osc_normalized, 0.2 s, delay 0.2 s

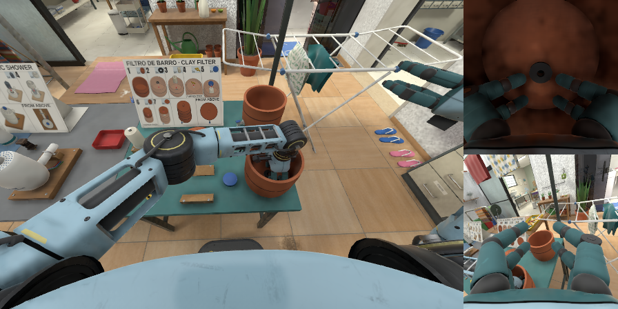R 425 -388 407, 90 43 -7, 40 -88 -26, 36, tips 19 -26 131, 19 26 131, -19 26 131, -19 -26 131. L 388 -181 45, 0 0 -100, 100 0 0, 37, tips 19 27 111, 19 -27 111, -19 -26 110, -19 26 110. Base. Camera 123 -7 590, 55 -3 -83, -5 -100 0

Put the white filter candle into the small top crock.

[0.000, 0.000, 0.000, 0.000, 0.000, 0.000, 0.36, 0.000, 0.000, 0.000, 0.000, 0.000, 0.000, 0.000, 0.000, 0.000, 0.000, 0.000, 0.000, 0.002, 0.001, 0.246, 0.000, 0.000, 0.000, 0.34, 0.000, 0.000, 0.000, 0.000, 0.000, 0.000, 0.000, 0.000, 0.000, 0.000, 0.000, 0.000, 0.000, 0.000, 0.000]
